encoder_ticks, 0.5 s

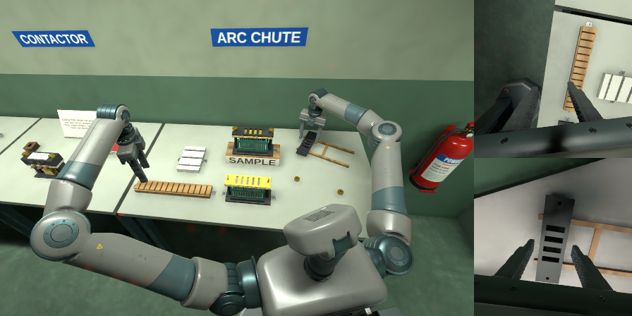R joints 108 31 -109 61 -72 89 -111, 755 -303 52, 0 0 -100, -66 -75 0, 76. L joints -17 128 34 89 126 -101 -70, 498 482 278, 0 0 -100, 100 0 0, 60. Torso joints 565. Base. Camera -109 203 923, 68 -8 -73, -18 -98 -6
3276,2398,805,2745,1230,3059,788,76,1854,3499,2437,3066,3483,901,1249,60,565,0,0,2048

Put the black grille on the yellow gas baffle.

3263,2402,784,2762,1232,3025,795,76,1854,3499,2437,3066,3483,901,1249,60,565,0,0,2048
